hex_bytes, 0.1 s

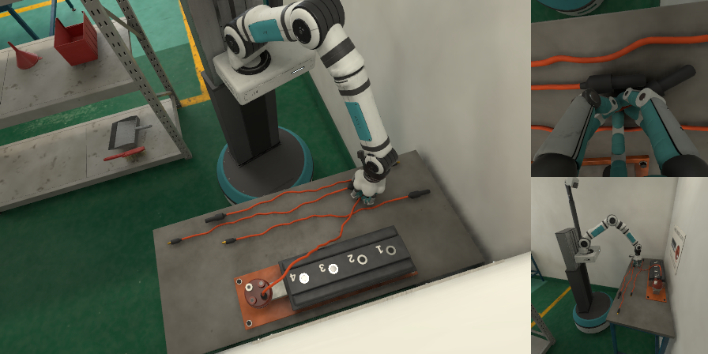R 261 1014 424, 0 100 0, 73 0 -69, 9, tips 0 -8 141, 10 -7 144, 10 11 145, -11 11 145, -10 -7 144. Base. Camera 1828, -8 89 45, 100 9 0

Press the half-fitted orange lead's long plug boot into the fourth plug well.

800800800800800800FFF800800800800800800800800800800800800800800800800800800
